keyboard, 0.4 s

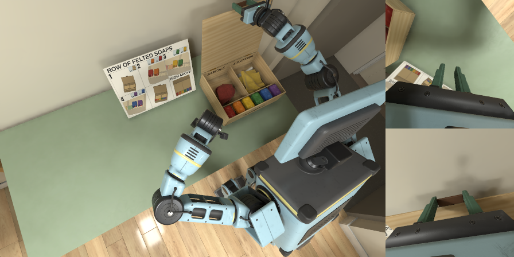R 277 631 775, -43 35 83, 89 -1 46, 60. L 104 822 244, -7 99 13, -59 6 -80, 24. Base. Camera 1868, 10 95 30, 99 -10 0

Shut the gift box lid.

R> d12 r5 s23 k2 l1 x3
